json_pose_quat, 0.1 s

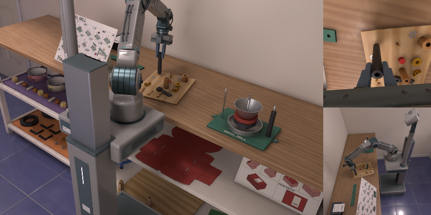R 580 212 133, -17 -4 -98, 22 -98 0, 21. Base. Camera -876 -844 929, 69 49 -53, 60 -80 4
{"arm": {"position": [0.580, 0.212, 0.133], "rotation": [0.012, 0.990, 0.110, -0.087], "gripper": 0.021}, "base": [0.000, 0.000, 0.000]}

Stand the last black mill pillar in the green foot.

{"arm": {"position": [0.578, 0.205, 0.163], "rotation": [0.011, 0.991, 0.098, -0.087], "gripper": 0.000}}
